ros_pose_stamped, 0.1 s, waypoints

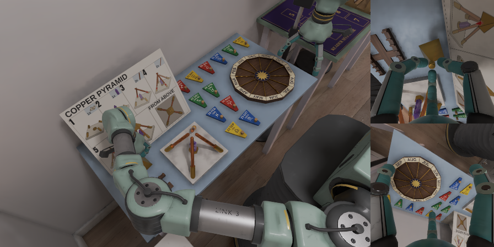R 402 -273 246, 0 0 -100, 0 100 0, 142, tips 0 -82 147, 71 41 147, -71 41 147. L 592 373 75, 0 0 -100, 96 27 0, 20, tips 0 20 145, 15 -9 144, -15 -9 144. Base. Camera 164 454 876, 43 -32 -84, -67 -74 -7
right_pose: {position: {x: 0.4016, y: -0.2734, z: 0.2458}, orientation: {x: -0.001, y: -1.000, z: 0.000, w: 0.001}}
right_gripper: {position: 0.1421}
right_thumb: {thumb_x: 0.0000, thumb_y: -0.0818, thumb_z: 0.1467}
right_index: {index_x: 0.0707, index_y: 0.0408, index_z: 0.1467}
right_middle: {middle_x: -0.0707, middle_y: 0.0408, middle_z: 0.1467}
left_pose: {position: {x: 0.5920, y: 0.3732, z: 0.0752}, orientation: {x: -0.602, y: -0.798, z: -0.001, w: 0.001}}
left_gripper: {position: 0.0205}
left_thumb: {thumb_x: 0.0000, thumb_y: 0.0196, thumb_z: 0.1449}
left_index: {index_x: 0.0152, index_y: -0.0090, index_z: 0.1443}
left_middle: {middle_x: -0.0151, middle_y: -0.0087, middle_z: 0.1445}
base: {forward: 0.0000, left: 0.0000, turn_left: 0.000}

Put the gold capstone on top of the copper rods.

right_pose: {position: {x: 0.4015, y: -0.2734, z: 0.2459}, orientation: {x: -0.002, y: -1.000, z: 0.000, w: 0.001}}
left_pose: {position: {x: 0.5920, y: 0.3736, z: 0.0683}, orientation: {x: -0.603, y: -0.797, z: -0.004, w: 0.001}}
left_gripper: {position: 0.0194}
left_thumb: {thumb_x: 0.0000, thumb_y: 0.0224, thumb_z: 0.1461}
left_index: {index_x: 0.0193, index_y: -0.0110, index_z: 0.1464}
left_middle: {middle_x: -0.0190, middle_y: -0.0106, middle_z: 0.1467}
base: {forward: 0.0001, left: 0.0002, turn_left: 0.000}
